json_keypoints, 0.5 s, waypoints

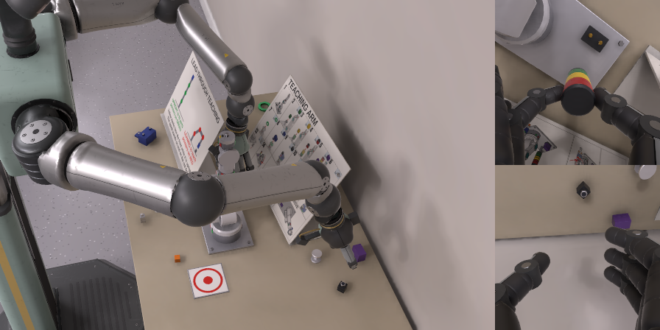R 706 -397 196, 38 1 -93, -1 100 1, 55, tips 0 -38 145, 23 35 146, 0 35 147, -23 35 147. L 511 1 123, -18 -10 -98, -48 88 -1, 24, tips 0 22 143, 23 -84 143, 0 -19 145, -23 -78 145. Base. Camera 183 -1230 1432, 21 67 -71, 96 -27 3
{"right": {"points": [661.0, -398.2, 307.3, 706.3, -434.4, 195.8, 705.9, -359.3, 196.5], "thumb": [0.0, -37.7, 144.7], "index": [23.0, 35.4, 146.5], "middle": [0.0, 35.1, 146.7], "ring": [-23.0, 35.2, 146.6]}, "left": {"points": [532.4, 13.9, 240.6, 500.8, 20.6, 122.9, 521.9, -17.7, 123.2], "thumb": [0.0, 22.3, 142.6], "index": [23.0, -84.1, 143.0], "middle": [0.0, -19.2, 144.6], "ring": [-23.0, -78.1, 145.1]}, "base": [0.0, 0.0, 0.000]}

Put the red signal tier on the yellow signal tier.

{"right": {"points": [661.4, -397.2, 307.7, 706.3, -434.3, 196.1, 706.2, -358.1, 196.8], "thumb": [0.0, -38.2, 145.1], "index": [23.0, 35.1, 146.8], "middle": [0.0, 36.0, 146.7], "ring": [-23.0, 36.0, 146.6]}, "left": {"points": [532.5, 14.1, 244.5, 504.4, 14.2, 127.0, 518.4, -11.3, 127.2], "thumb": [0.0, -11.4, 124.7], "index": [23.0, -89.0, 139.4], "middle": [0.0, 28.2, 112.9], "ring": [-23.0, -78.9, 144.3]}, "base": [0.9, 0.0, 0.000]}
